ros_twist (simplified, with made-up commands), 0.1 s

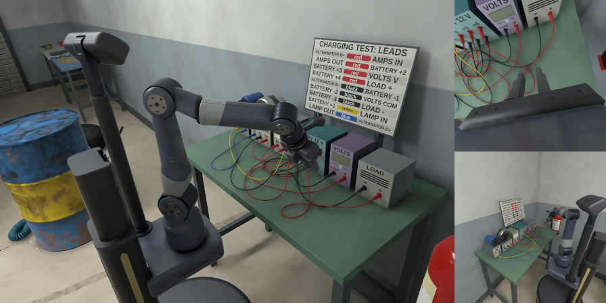R 412 -265 200, 50 0 -87, 0 -100 1, 25. Base. Camera -215 -815 723, 45 75 -48, 82 -56 -10

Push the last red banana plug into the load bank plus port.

finished: true
